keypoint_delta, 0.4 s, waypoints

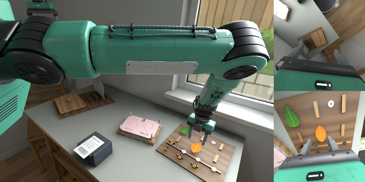R 302 542 568, -1 100 0, 76 0 -66, 58. L -469 73 854, 0 100 0, -100 0 -1, 110. Base. Camera 614, 1 45 90, 100 -1 0

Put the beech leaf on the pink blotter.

R505507498502499500502499501 L499500500 B500500500
